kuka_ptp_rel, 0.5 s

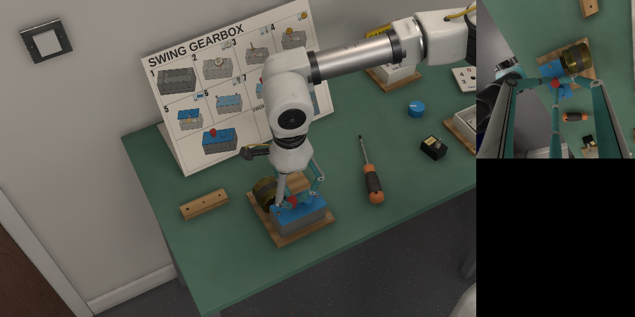R joints 86 16 -98 86 -94 82 -56, 478 57 100, -2 -3 -100, 60 -80 1, 15, tips 0 -15 198, 12 7 197, -11 7 198. Torso joints 449. Base. Camera -60 374 1055, 57 -22 -79, -44 -89 -7

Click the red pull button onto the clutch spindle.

PTP_REL {A1 0.30, A2 0.17, A3 0.19, A4 0.55, A5 0.17, A6 0.29, A7 0.34}
GRIP(0.3)
